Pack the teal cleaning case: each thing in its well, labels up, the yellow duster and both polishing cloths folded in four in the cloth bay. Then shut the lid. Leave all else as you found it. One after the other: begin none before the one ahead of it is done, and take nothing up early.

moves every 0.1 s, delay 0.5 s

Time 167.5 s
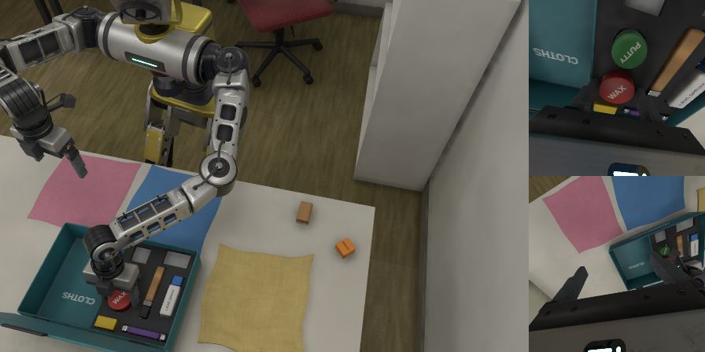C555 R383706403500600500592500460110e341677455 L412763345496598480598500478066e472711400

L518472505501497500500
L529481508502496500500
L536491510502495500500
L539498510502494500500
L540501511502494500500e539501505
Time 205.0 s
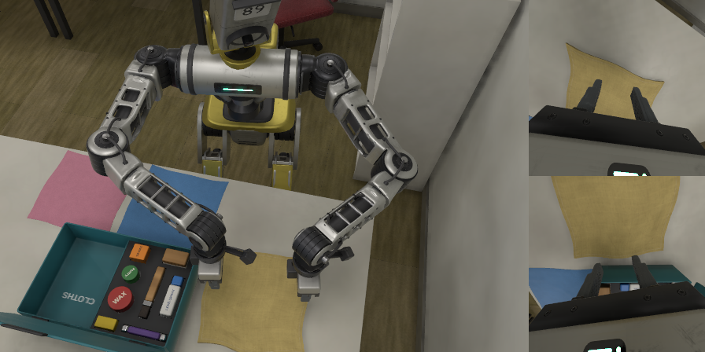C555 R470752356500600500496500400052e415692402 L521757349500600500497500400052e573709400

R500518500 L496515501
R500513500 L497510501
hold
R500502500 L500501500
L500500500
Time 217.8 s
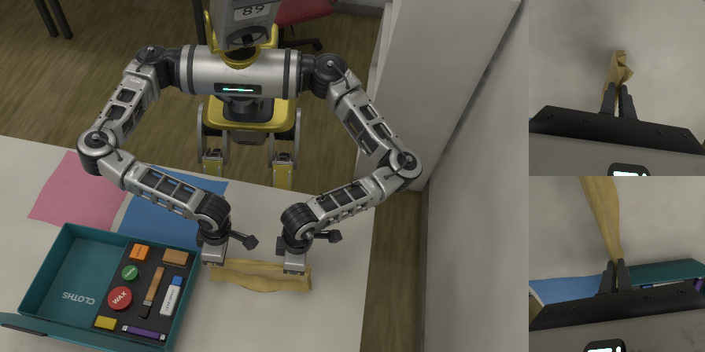C555 R471756367499600495487495401005e408693404 L516757361500600494487494401008e576711402

R502511512497500500500 L502511512497501501500
R501510512 L502511513498500500500
R501510513498500501500 L502510513498500500500
R501510513497500501500 L502510512497500500500
R502510513497500501500 L502510512497500500500
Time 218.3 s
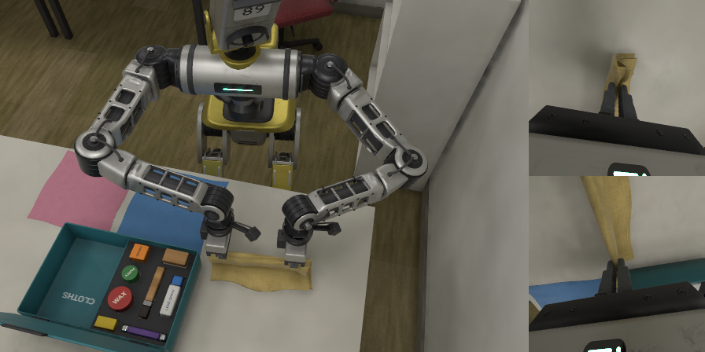C555 R472763375499600490487490401005e406696404 L517763368499599490487490401008e582714407

R502510513497500500500 L502509513497500500500
R502509513497500500500 L502509513497500500500
R501509513497500500500 L502509513497500501500
R501509513498500501500 L502509513497500501500
R502508514498501501500 L502508514497500500500
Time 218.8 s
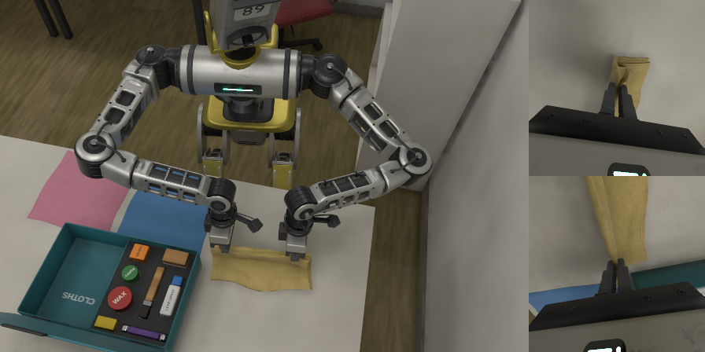C555 R473768381498599485487485402005e406697404 L518768375498599485487485402007e585716410

R502507515497500501500 L502508514497500500500
R502507515497500500500 L502507515
R502506515497500500500 L502505515498500500500
R502504514 L502504514498500500500
R501503513498500501500 L502503513498500500500
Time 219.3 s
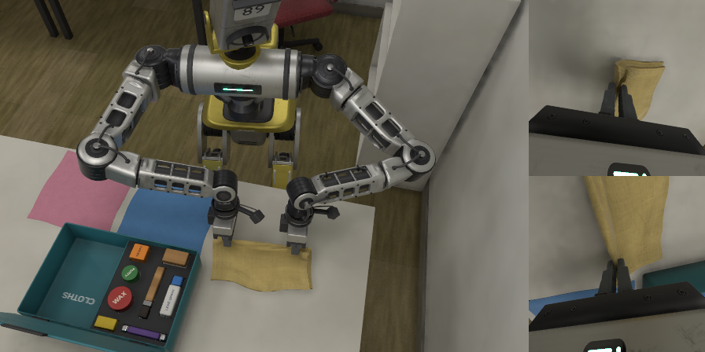C555 R474773388497598481487481403005e406699404 L519773381497598480487480403007e589718414

R501503512 L502503512498500500500
R501502510 L502502510
R501501508499500500500 L501501507499500500500
R501501506 L501501505
L501501503
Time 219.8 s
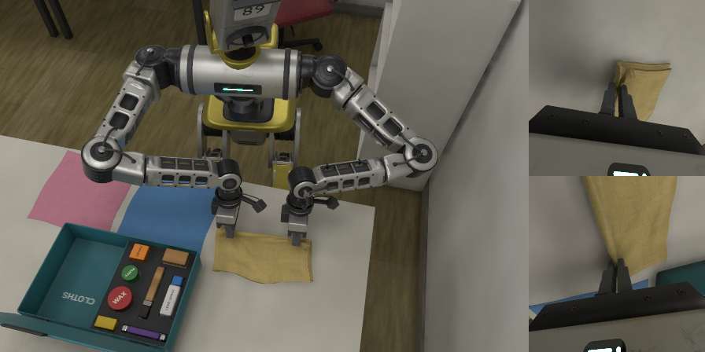C555 R475776396497597476487476404005e408702404 L520776390497597476487476404007e592720418

hold
hold
R500500500500500500531 L500500500500500500528
hold
hold
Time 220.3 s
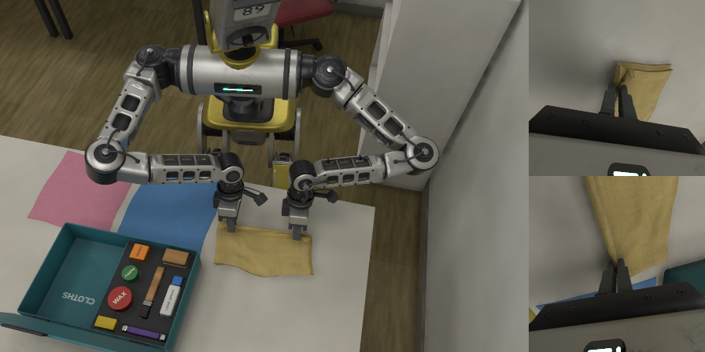C555 R476776400497597475487474404005e409702403 L520776393497597475487474404007e593721419

hold
hold
hold
R500495500500500500529 L500498500500500500516
R500488500 L500496500
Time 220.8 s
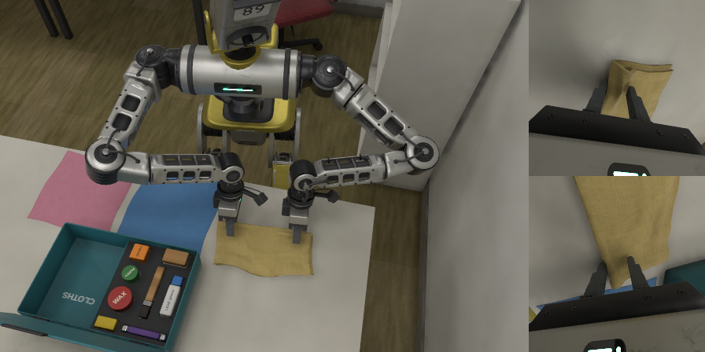C555 R476776400497597475487474404036e409703403 L520776394497597475487475404035e593721420

R500481500 L500494499
R500477500500499500500e499483500 L500493499
R503477497501495501500 L501491499
R505481496502490501500 L501489499
R507489495503486501500 L501488499
R508496494503485502500 L501487498
R508500493503485502500 L502486497500500501500
R508501494503484502500 L504484495501500502500
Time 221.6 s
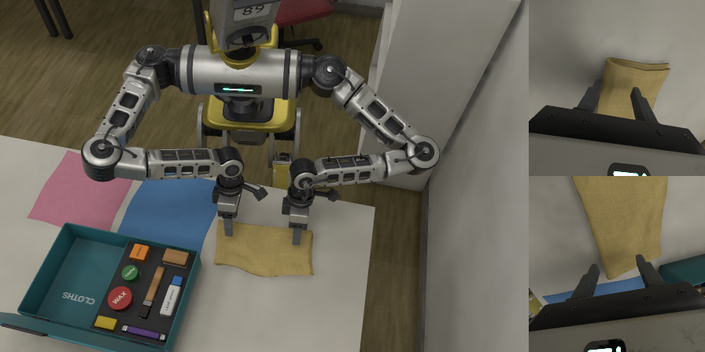C555 R476769400497597475488474404065e408698403 L520774393497597475487475404051e593720419

R508501494503484501500 L507485493502500502500
R508500494502485501500 L509487491503501503500
R508500494502485501500 L511490490504501504500
R508500494503484502500 L512492489504501504500
R507501494503485502500 L513493488504500504500
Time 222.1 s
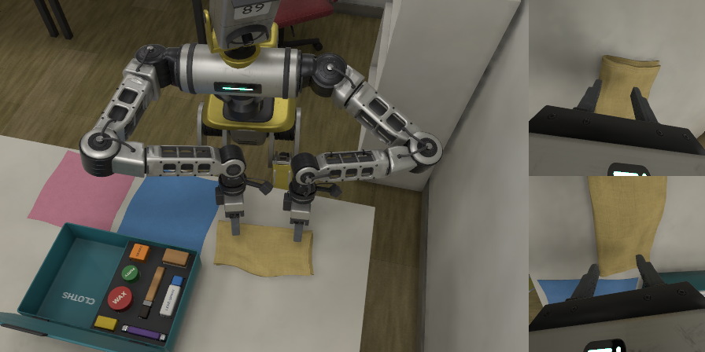C555 R479764397500598479511479403065e409694403 L521768392497597475487474404051e594716419

R507501494503485502500 L513493489504500505500
R507501494503485501500 L513493489504501505500
R508501494503484501500 L513493489504501504500
R507501494503484502500 L512493489504501504500
R507500495503485502500 L512494489504500504500
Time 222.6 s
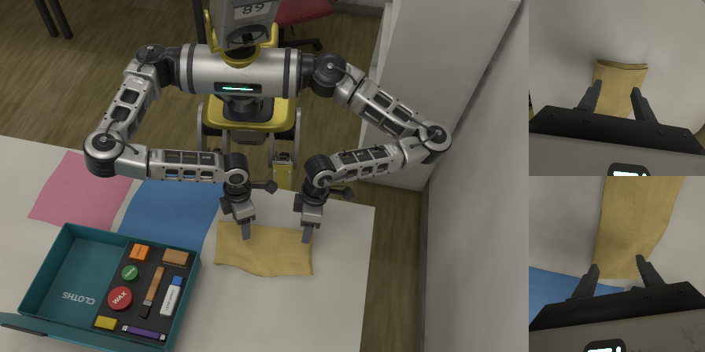C555 R484764393502599485542485410065e413694402 L527761387490598481487480403051e600711424

R508500495502485501500 L513494489504500505500
R507500494503485501500 L513493489504501505500
R507500494503485502500 L513493489504501504500
R507501494503484502500 L512493489504501504500
R507502494502484501500 L512493490504500504500
